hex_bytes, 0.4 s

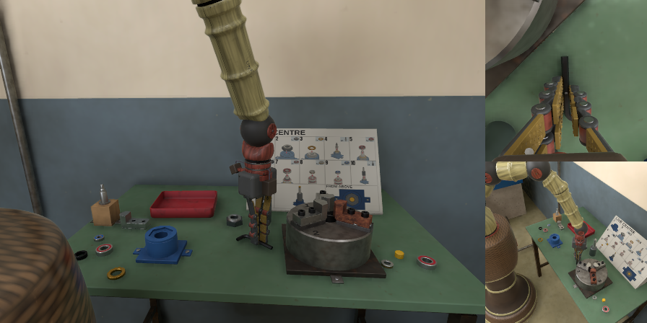R 34 392 663, 0 100 0, -70 0 -72, 7. Base. Camera 1168, 0 28 96, 100 1 0

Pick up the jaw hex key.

80F8024A172F7447C7FF3800800800
